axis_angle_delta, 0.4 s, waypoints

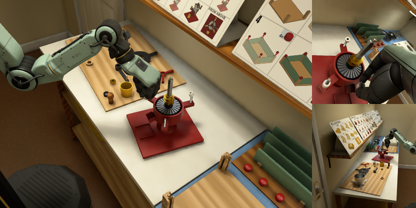R 382 -481 202, 0 1 -100, 21 -98 -1, 3, tips 19 40 148, 21 70 150, 9 54 76, -13 52 68. Base. Camera -205 -892 885, 59 37 -71, 56 -83 3

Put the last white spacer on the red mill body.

position: -2.6 -8.6 -0.8; rotation: -0.95 -0.01 -0.30 0.5; gripper: 0.0; thumb: 0.4 1.6 -0.5; index: 0.2 -1.5 -0.5; middle: 0.0 0.0 0.0; ring: 0.0 0.0 0.0
